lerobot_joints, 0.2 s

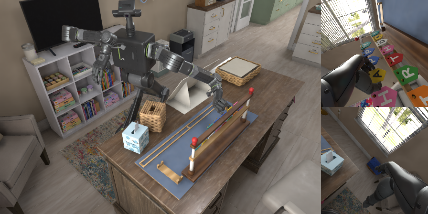R joints 120 7 -86 97 -99 94 -91, 430 76 1148, 0 0 -100, 100 0 0, 96, tips 15 -12 123, 21 106 124, 4 106 125, -13 107 122, -28 104 102. L joints 113 35 107 104 149 89 -19, 258 767 1005, 28 88 -38, -95 31 1, 29, tips 15 -18 124, 14 -78 125, 6 -45 62, -10 -43 56, -22 -41 51. Torso joints 281. Base. Camera 1325 866 1838, -70 -35 -62, -43 90 -1
{"right_j1.pos": 120.0, "right_j2.pos": 6.9, "right_j3.pos": -86.3, "right_j4.pos": 96.7, "right_j5.pos": -99.2, "right_j6.pos": 93.6, "right_j7.pos": -90.9, "right_grip.pos": 100, "right_thumb_x.pos": 14.9, "right_thumb_y.pos": -12.0, "right_thumb_z.pos": 123.1, "right_index_x.pos": 21.1, "right_index_y.pos": 105.7, "right_index_z.pos": 124.2, "right_middle_x.pos": 3.9, "right_middle_y.pos": 106.3, "right_middle_z.pos": 125.3, "right_ring_x.pos": -12.6, "right_ring_y.pos": 106.7, "right_ring_z.pos": 121.6, "right_little_x.pos": -28.2, "right_little_y.pos": 104.4, "right_little_z.pos": 102.2, "left_j1.pos": 112.9, "left_j2.pos": 35.0, "left_j3.pos": 107.3, "left_j4.pos": 103.6, "left_j5.pos": 148.6, "left_j6.pos": 88.9, "left_j7.pos": -19.2, "left_grip.pos": 30, "left_thumb_x.pos": 15.2, "left_thumb_y.pos": -17.9, "left_thumb_z.pos": 124.2, "left_index_x.pos": 14.5, "left_index_y.pos": -78.1, "left_index_z.pos": 125.1, "left_middle_x.pos": 6.1, "left_middle_y.pos": -45.3, "left_middle_z.pos": 62.3, "left_ring_x.pos": -10.1, "left_ring_y.pos": -43.0, "left_ring_z.pos": 56.0, "left_little_x.pos": -21.7, "left_little_y.pos": -41.4, "left_little_z.pos": 51.0, "t1.pos": 281.0, "forward.pos": 0.0, "left.pos": 0.0, "turn_left.pos": 0.0}

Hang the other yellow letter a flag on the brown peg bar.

{"right_j1.pos": 120.0, "right_j2.pos": 6.9, "right_j3.pos": -86.3, "right_j4.pos": 96.7, "right_j5.pos": -99.2, "right_j6.pos": 93.6, "right_j7.pos": -90.9, "right_grip.pos": 100, "right_thumb_x.pos": 14.9, "right_thumb_y.pos": -12.0, "right_thumb_z.pos": 123.1, "right_index_x.pos": 21.1, "right_index_y.pos": 105.6, "right_index_z.pos": 124.3, "right_middle_x.pos": 3.9, "right_middle_y.pos": 106.3, "right_middle_z.pos": 125.3, "right_ring_x.pos": -12.6, "right_ring_y.pos": 106.7, "right_ring_z.pos": 121.6, "right_little_x.pos": -28.2, "right_little_y.pos": 104.3, "right_little_z.pos": 102.2, "left_j1.pos": 113.0, "left_j2.pos": 34.8, "left_j3.pos": 107.2, "left_j4.pos": 104.2, "left_j5.pos": 148.6, "left_j6.pos": 89.2, "left_j7.pos": -19.4, "left_grip.pos": 31, "left_thumb_x.pos": 15.3, "left_thumb_y.pos": -17.1, "left_thumb_z.pos": 124.2, "left_index_x.pos": 14.6, "left_index_y.pos": -77.7, "left_index_z.pos": 125.1, "left_middle_x.pos": 6.2, "left_middle_y.pos": -45.3, "left_middle_z.pos": 62.2, "left_ring_x.pos": -10.2, "left_ring_y.pos": -43.3, "left_ring_z.pos": 55.7, "left_little_x.pos": -21.3, "left_little_y.pos": -41.3, "left_little_z.pos": 51.0, "t1.pos": 281.0, "forward.pos": 0.1, "left.pos": 0.0, "turn_left.pos": 0.0}
